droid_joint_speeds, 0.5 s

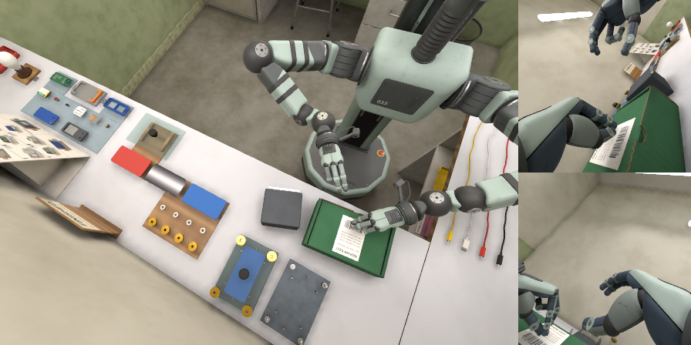R joints 125 56 39 140 -44 48 -85, 499 -93 181, 70 56 -44, 55 -3 84, 49, tips 13 8 105, 20 70 105, 5 70 105, -8 34 55. L joints 118 38 54 110 -5 13 -70, 564 -5 93, 40 -47 -79, -51 60 -62, 0, tips 14 -37 103, 21 -44 106, 5 -42 105, -9 -35 49. Torso joints 561. Base. Camera 740 -191 809, -29 -18 -94, -39 92 -6

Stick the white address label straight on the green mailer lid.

[0.00, 0.00, 0.00, 0.00, 0.00, 0.00, 0.00, 0.39, 0.000, 0.000, 0.000, 0.000, 0.000, 0.000, 0.000, 0.000, 0.000, 0.000, 0.000, 0.000, 0.45, 0.41, -0.04, 0.29, 0.27, -0.23, 0.13, 0.50, -0.001, 0.037, 0.001, -0.002, -0.038, -0.002, 0.000, -0.035, -0.001, 0.000, 0.002, 0.009, 0.000, 0.000, 0.000, 0.000]
